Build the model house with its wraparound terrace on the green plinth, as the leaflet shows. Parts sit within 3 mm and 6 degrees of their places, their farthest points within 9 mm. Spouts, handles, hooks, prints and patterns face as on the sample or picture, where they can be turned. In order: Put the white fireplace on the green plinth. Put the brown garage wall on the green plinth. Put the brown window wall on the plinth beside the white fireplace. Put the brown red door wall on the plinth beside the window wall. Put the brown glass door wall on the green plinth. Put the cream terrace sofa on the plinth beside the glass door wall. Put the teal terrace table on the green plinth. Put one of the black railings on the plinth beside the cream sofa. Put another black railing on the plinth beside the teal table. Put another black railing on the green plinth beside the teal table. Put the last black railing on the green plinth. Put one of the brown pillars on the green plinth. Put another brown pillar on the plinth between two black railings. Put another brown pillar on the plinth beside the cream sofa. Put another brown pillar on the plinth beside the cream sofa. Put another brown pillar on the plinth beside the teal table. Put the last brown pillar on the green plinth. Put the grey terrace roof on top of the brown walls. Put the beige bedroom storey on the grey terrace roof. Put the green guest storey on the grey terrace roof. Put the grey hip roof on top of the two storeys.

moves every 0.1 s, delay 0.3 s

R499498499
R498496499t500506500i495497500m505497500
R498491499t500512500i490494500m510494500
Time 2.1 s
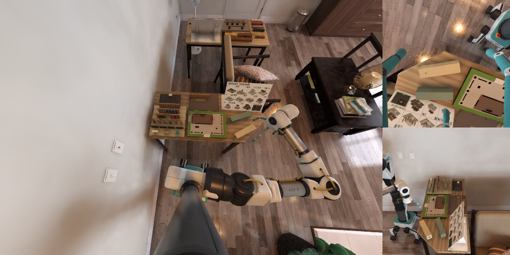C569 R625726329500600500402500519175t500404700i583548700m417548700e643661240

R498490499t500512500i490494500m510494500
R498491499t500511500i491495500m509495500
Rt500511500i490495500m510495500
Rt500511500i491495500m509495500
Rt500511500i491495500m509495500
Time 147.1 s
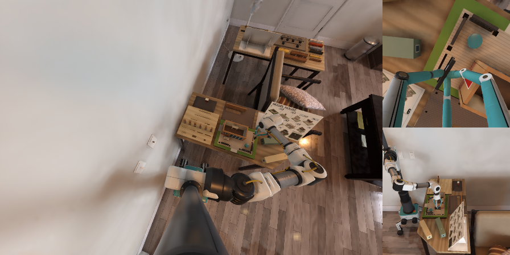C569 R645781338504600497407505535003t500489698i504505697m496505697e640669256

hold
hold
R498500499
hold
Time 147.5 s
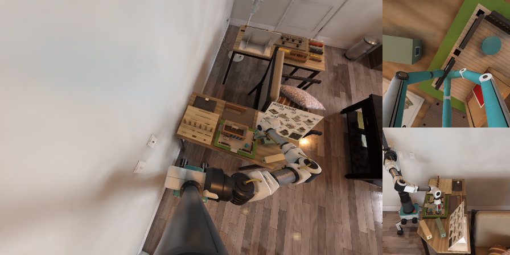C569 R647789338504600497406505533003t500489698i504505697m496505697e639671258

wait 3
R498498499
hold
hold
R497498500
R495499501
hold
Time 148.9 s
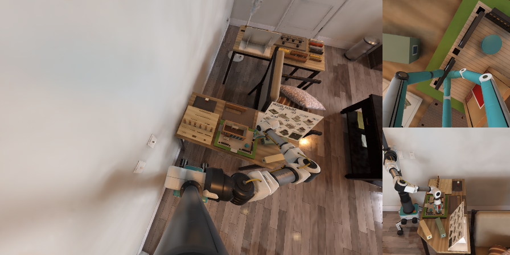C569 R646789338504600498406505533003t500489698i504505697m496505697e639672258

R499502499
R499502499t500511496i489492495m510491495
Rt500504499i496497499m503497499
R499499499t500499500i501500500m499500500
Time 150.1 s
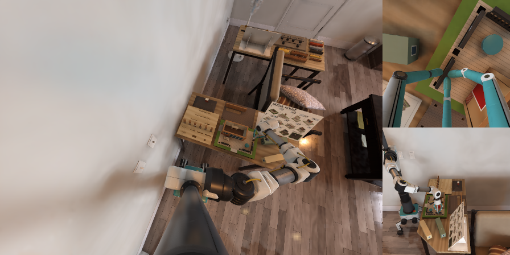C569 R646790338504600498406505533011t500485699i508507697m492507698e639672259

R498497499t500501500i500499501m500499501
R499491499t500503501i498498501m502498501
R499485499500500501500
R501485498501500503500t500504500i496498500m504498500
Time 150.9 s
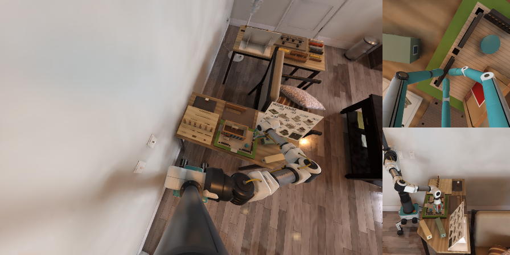C569 R646787338502600498406503533008t500490699i509505699m491505699e640671257

R498507499t500505500i496498500m504498500
R498508500t500507497i492495496m508495496
R498510499t500512495i486492494m514492494
R499512499t500506498i494496498m507496498
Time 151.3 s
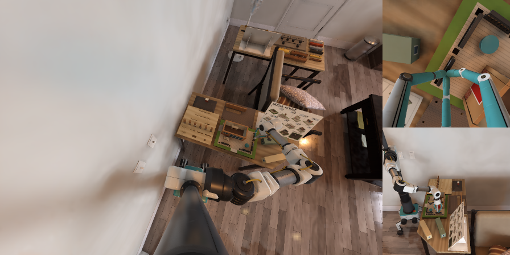C569 R647788338500600500406500533000t500495700i505504700m494504700e640671257

R499512499t500516493i481489491m519488491
Rt500527487i467481482m533481482
Rt500533483i460477476m539477476
Ri461478476
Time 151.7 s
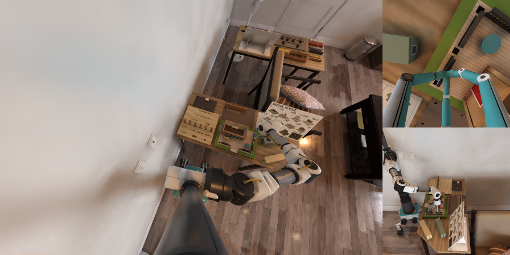C569 R647790338500600500406500533000t500495700i505503699m496503699e640672258

hold
R498508498
hold
R498506498
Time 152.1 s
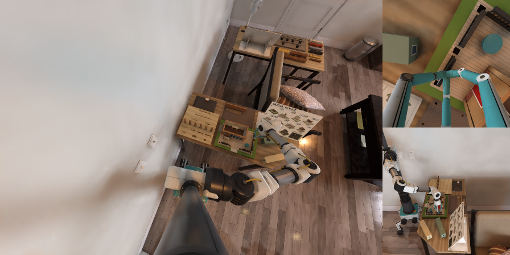C569 R648790339500600500406500533000t500496699i504502698m497502698e640672259

R498498498
R498487499
R496471499500498500500
R492457500502494499500t500531484i462478477m537478477
R483454499505487498500t500519490i475485485m525485485
R473462499507479496500t500495498i500500497m500499497
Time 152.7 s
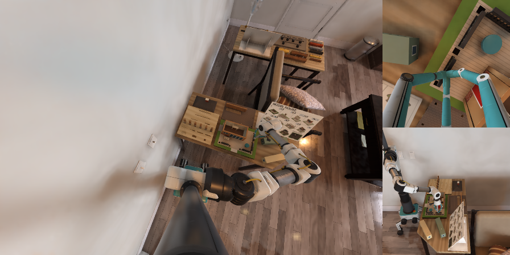C569 R646786338500600500405500533000t500497699i504502698m497503698e639671256

R464472500509471494500t500478501i518510501m482509501
R459480501511466493500t500478502i519512502m480511502
R456487501511464491500
R454491501511463490500
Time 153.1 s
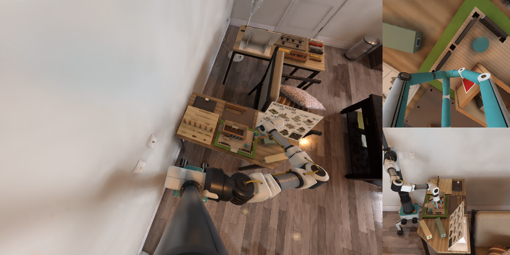C569 R639775339504600508401503511020t500481698i514508698m487507698e641666249

R454494501511463489500e501497487
R454496501510463488500
R454496501510464486500
R454497500509464485500
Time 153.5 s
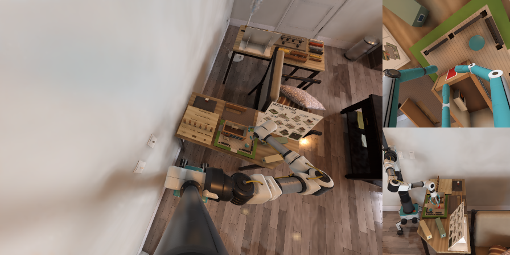C569 R628772340508598520403513478042t500473699i523514699m476513700e642665244

R454497500509465484500
R454497501509465483500
R455497501508466481500
R455498501508466480500
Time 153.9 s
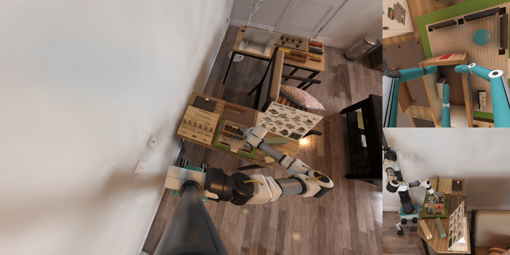C569 R615772342513593533422530446042t500473699i523514699m476513700e642667242

R454498501507467478500
R454498501507468477500
R454498501507469476500e494519520
R455497502507469475500
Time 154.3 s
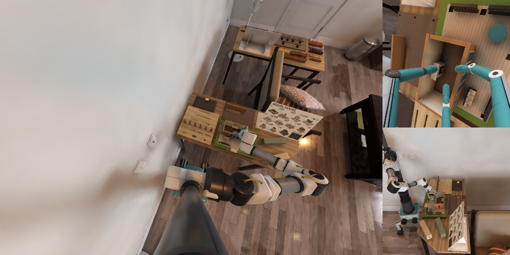C569 R602771343517587546454549426042t500473699i523514699m476513700e641671245

R455498502506470474500
R455497502505471473500
R455498501505472472500
R455498501505473471500
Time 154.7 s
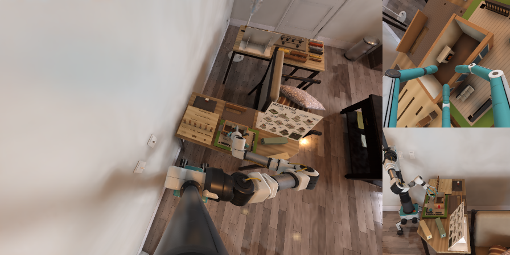C569 R587769345522577560500561421042t500473699i523514699m476513700e639678252

R455498502504474470500
R455498502504475469500
R455499502504476468500
R455499502503477467500
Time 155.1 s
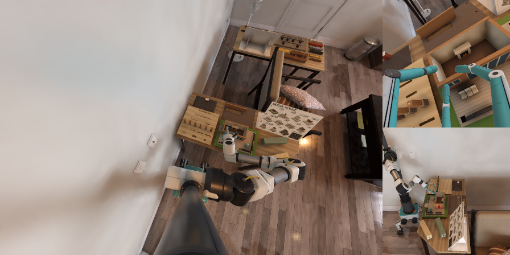C569 R576769346525568569536560428042t500473699i523514699m476513700e634687263

R456500502503479467500e467532534
R457502502503480467500e465534529
R458508502503482467500e463539519
R460514501502484468500e462540515
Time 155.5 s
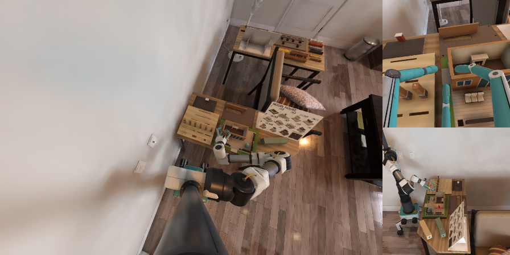C569 R561768347528555579574540446042t500473699i523514699m476513700e625697275

R462524501502486470500e461542507
R467533501502488473500e463538504
R476538501501491480500
R485537500
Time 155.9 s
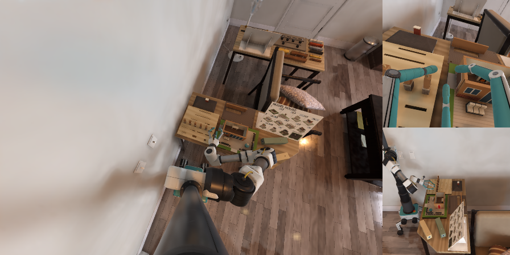C569 R551771348530544585590517459042t500473699i523514699m476513700e613709281

R492527500500497494500
hold
hold
R499501499500500500500
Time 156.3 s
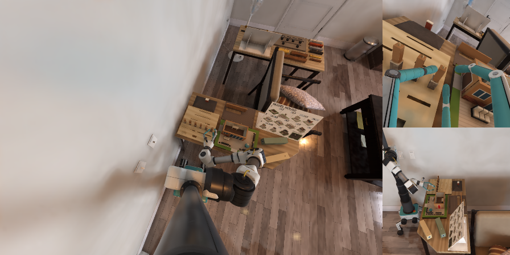C569 R545782349531538587594501467042t500473699i523514699m476513700e604718281

hold
hold
hold
hold
R501502506
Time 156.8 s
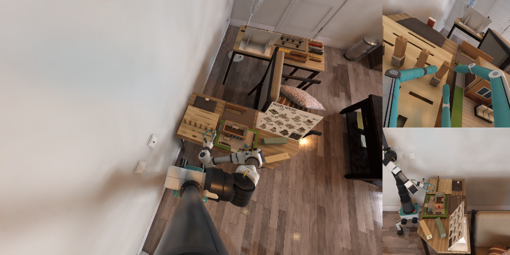C569 R545784349531537588594500467042t500473699i523514699m476513700e603719281

R504505513
R506508520
R507508521
R505506516
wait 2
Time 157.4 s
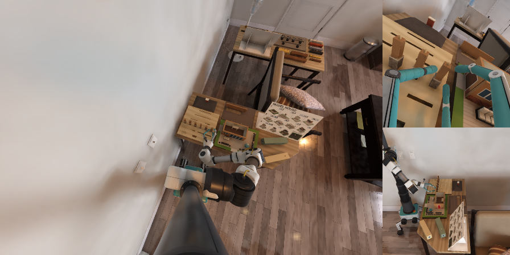C569 R546785353531537588594500467042t500473699i523514699m476513700e603718282

Rt500503500i498499500m503499500
R499499500t500508500i493496500m508496500
R498499500t500502499i497498499m503499499
Rt500507498i490494497m510494497
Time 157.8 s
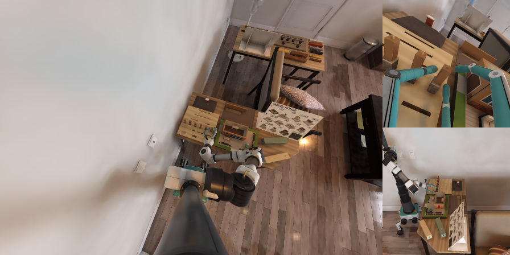C569 R548787356531537588594500467042t500473699i523514699m476513700e603717283

Rt500504500i497498500m503498500
Rt500502501
hold
Rt500506498i492495497m508495497
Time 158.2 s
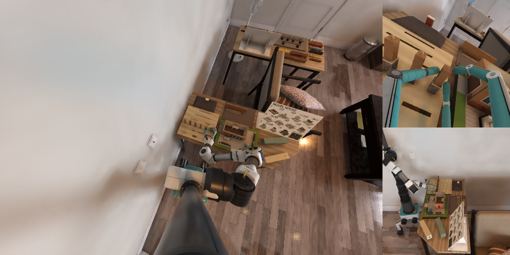C569 R547787356531537588594500467023t500480698i515509698m485509698e603717283

R499499499t500512495i484490493m516490493
Rt500514495i483490493m517489493
Rt500517495i489490496
Rt500518495i495490498m506490497
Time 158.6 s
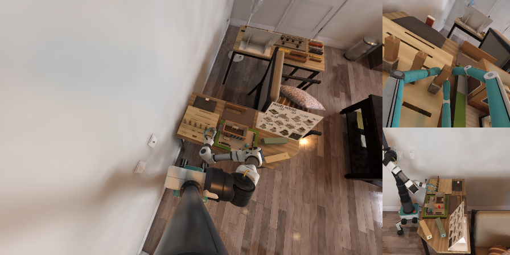C569 R547787356531537588594500467015t500482698i509507697m491507697e603717283

R499498499t500517495i496489498m506489497
R499493499t500515495i496488496m506487496
R499486499
R499477499i496487496m505487496
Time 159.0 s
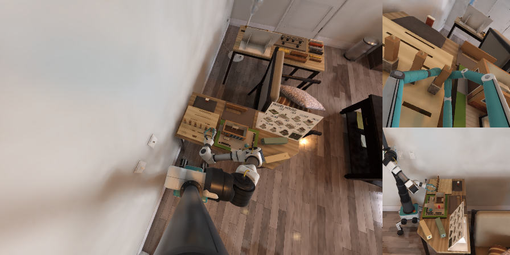C569 R547787356531537588594500467011t500483698i505507696m495507696e603717283

R499472499
R499476500i497487497m503487497
Ri489491495m511491495
hold
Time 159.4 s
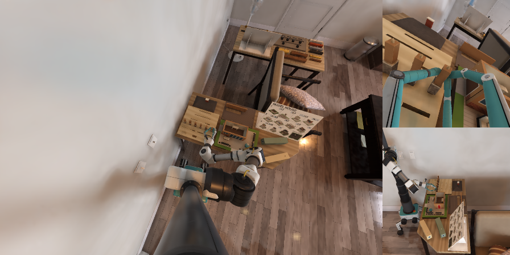C569 R547783356531538587594500467011t500481698i506506696m495506696e605716283

hold
R499498499
hold
R499497499t500517495i488489494m512488494
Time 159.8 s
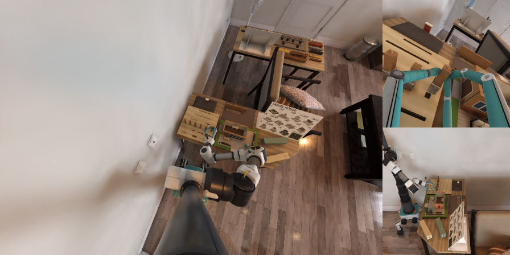C569 R547778356531537588594500467010t500482698i505507696m495507696e606715283

R500489499t500519494i487488493m513487493
R502477499m514487492
R511462498m513487493
R522451498e533469494
R538449497
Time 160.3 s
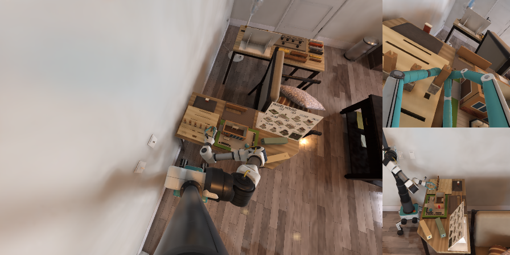C569 R548776356531537588594500467010t500482698i505506696m496506696e607714283

R550454495500499500500
R560464494
R566474493t500518494i488487494
R570482493
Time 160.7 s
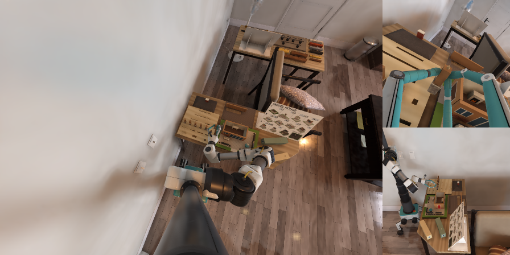C569 R557762355530538587594500467010t500482698i505506696m496506696e618703280

R571488493501499500500
R572493493i488489493m513489493
R572495493500499500500e530452442
R573496493500499500500e524454443
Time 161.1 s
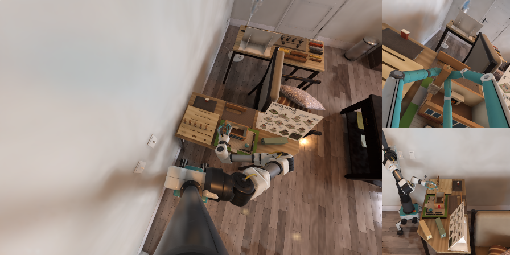C569 R578755354529538588595500468010t500482698i505506696m496506696e633689265

R573496493
R573497493500499501500
R573497493
R572498493
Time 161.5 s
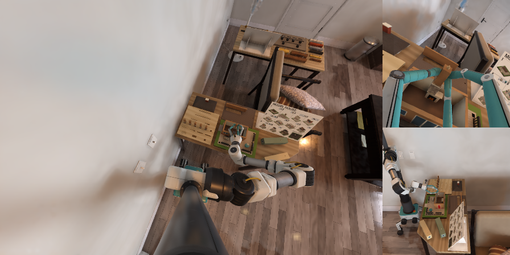C569 R603754352528538588595501469010t500482698i505507696m496507696e640675249

R571500493499499500500
R569505493499498500500
R567509494
R562517494
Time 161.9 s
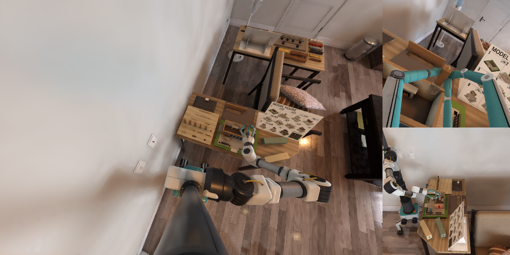C569 R622754351527538588595502470010t500482698i505507696m496507696e643666234

R556525494
R545534495
R534540496e500513525
R522540498e499516528
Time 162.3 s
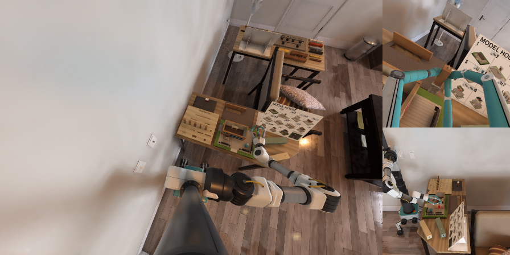C569 R642758350526538589596501472010t500482698i505507696m496506696e642663230

R512535499
R505524499
hold
R499504499500500500500
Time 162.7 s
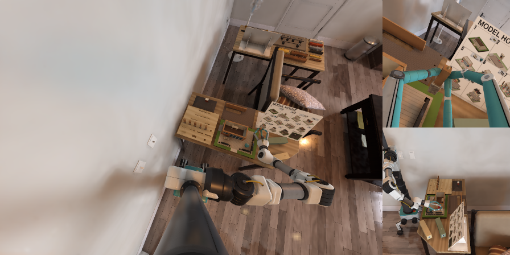C569 R652772349526538589596502472010t500482698i505507696m496507696e642667236

hold
hold
hold
R498503499
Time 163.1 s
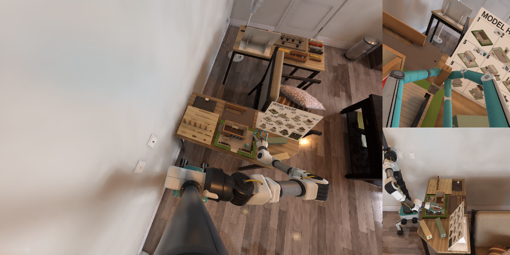C569 R652775349525538589596502472010t500482698i505507696m496506696e642669239

R498509499
R498516499e497513508
R498519499
R498516499
R498512499
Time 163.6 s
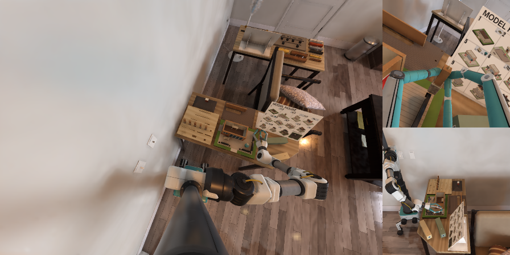C569 R652778349525538589596502472010t500482698i505507696m496506696e641671240

R499507499500500500500
R498505500
R499503500
R499503500t500522492i483486491m518485490
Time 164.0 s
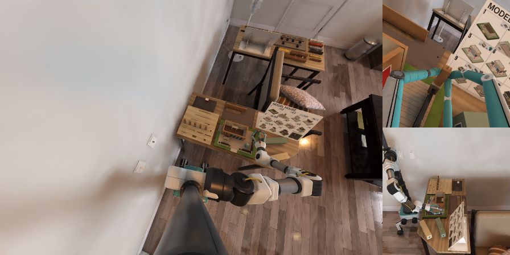C569 R652782349525538589596502472010t500482698i505507696m496506696e640675243

R498504499500503500500t500530488i473481484m526481484
R497506499500505500500t500531487i472480483m528480483
R497507499499505500500t500532487i471479482m529479482
R497508499499504500500i471479483
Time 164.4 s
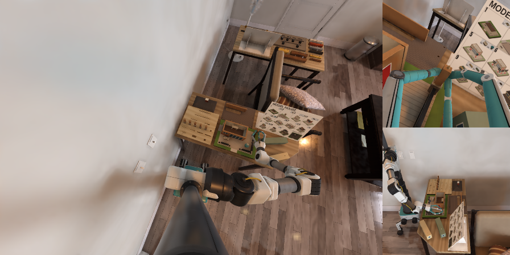C569 R652783349526538589596502472009t500483698i504507696m497507696e640676244

R498507498
hold
hold
hold
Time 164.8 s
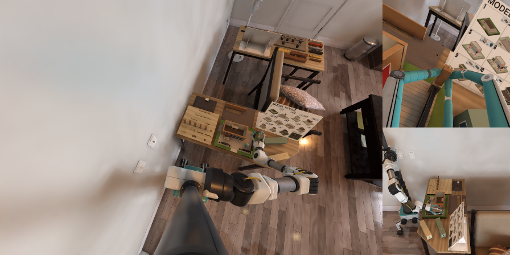C569 R652785349530538588594502467009t500484697i505507696m497507696e640678245

R499501499
R498499499500500500500t500524492i478484488m521483488
R498498499t500508498i492494497m508494497
Rt500499500i501500500m499500500
Rt500499500i501500500m499500500
Rt500499500i501500500m499500500
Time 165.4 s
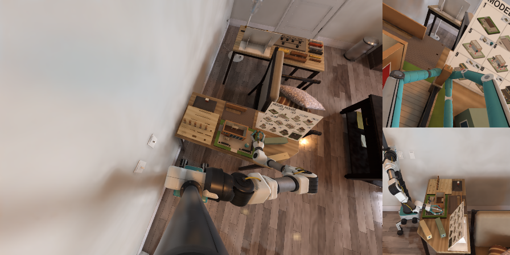C569 R652785349530538587594502467010t500483698i505507696m497508696e640678245

Rt500499500i501500500m499500500
Rt500494500i507503500m493503500
R499498500t500487501i518507502m480507502
Rt500490501i517506502m480506502
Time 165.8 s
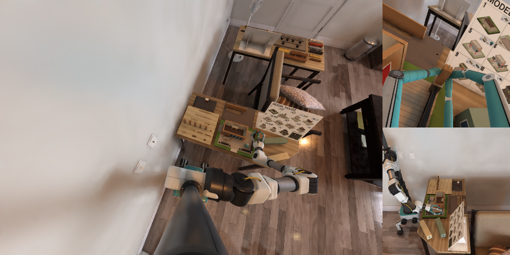C569 R652785349530538587594502467014t500481698i507509697m495509697e640678245

Rt500496501i510503502m488503502
Rt500501500
Rt500502500
hold
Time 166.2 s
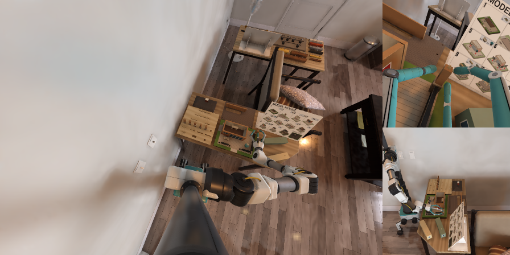C569 R652785349530538587594502467046t500469699i524515699m476515699e640678245

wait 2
R497494492
R495490485
R494481480
R490473481
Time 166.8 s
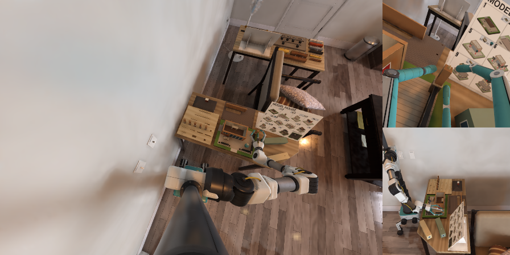C569 R652785349530538587594502467046t500471699i525515699m475515699e640678244

R482467488
R469465495t500502500i499499500m502498500
R451469502t500503499i495497499m505497499
R437475505t500501500i499499500m501499500
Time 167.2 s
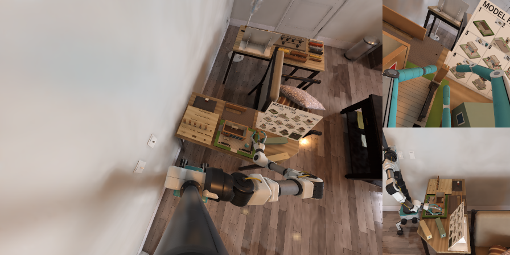C569 R650778343530538587594502467046t500471699i525515699m475515699e641672238

R427482506t500504500i495497499m505497499
R423488507500500499500t500499501i502500501m499501501e497516520
R421492507i502501501e495522528
R421495507e492528533
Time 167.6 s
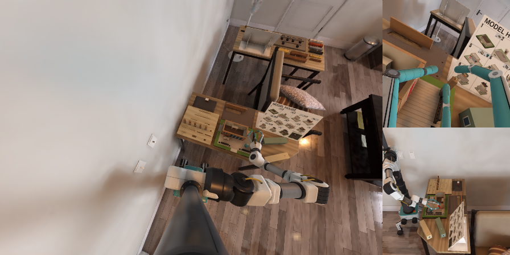C569 R633770344530538587594502467039t500474699i522513699m478513699e641671236

R421496507e489532536
R421496506m499500500e486534538
R421497506
R421497506500500499500
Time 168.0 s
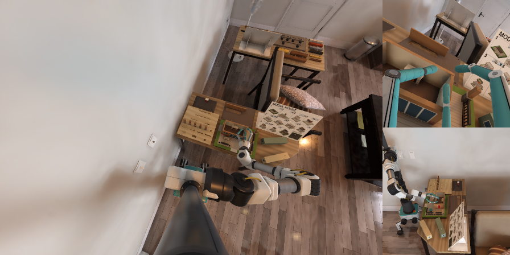C569 R610768347530538587594502467042t500473700i524514700m477514700e639679245

R421497506
R421497507
R421497507e463544542
R421498507e458544542
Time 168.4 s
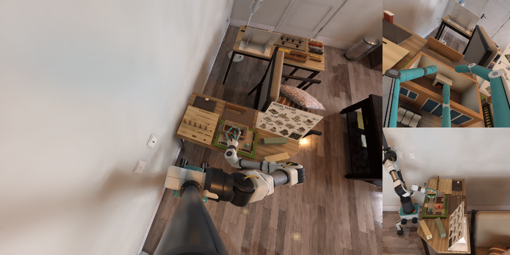C569 R586768349530538587594501467042t500473700i524514700m476514700e633691258

R422500506e453543541
R424503506501500499500
R427508505
R431514505
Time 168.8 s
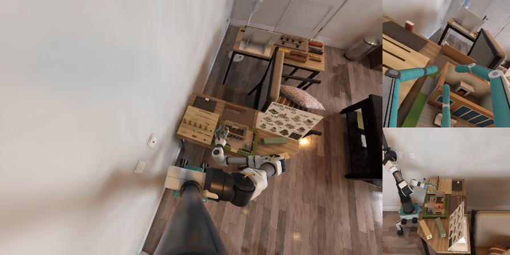C569 R562768351531538587594501467042t500473700i524514700m476514700e620706272

R439523505
R448531504
R463536503
R476535501
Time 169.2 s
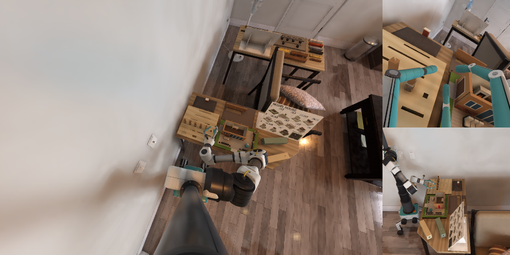C569 R541771352531537588594500466042t500473700i524514700m476514700e604719281

R488525500
hold
R498505499
hold
